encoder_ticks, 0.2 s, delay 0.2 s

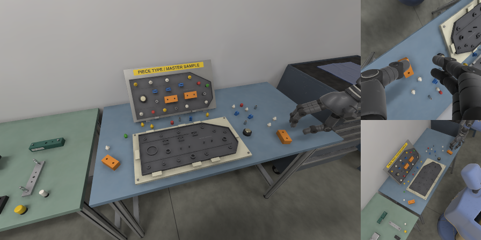R joints 45 86 -32 114 -85 22 52, 581 -525 133, 11 43 -89, 34 83 44, 45, tips 0 -35 177, 15 33 178, -15 33 178. Torso joints 642. Head -2 43. Camera 136 -11 597, 73 -2 -68, -3 -100 -1
2560,3026,1689,3345,1079,2300,2635,45,0,-35,177,15,33,178,-15,33,178,642,2031,2537

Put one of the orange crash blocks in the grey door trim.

2642,3018,1603,3340,1079,2301,2624,46,0,-35,177,15,33,178,-15,33,178,642,2030,2537
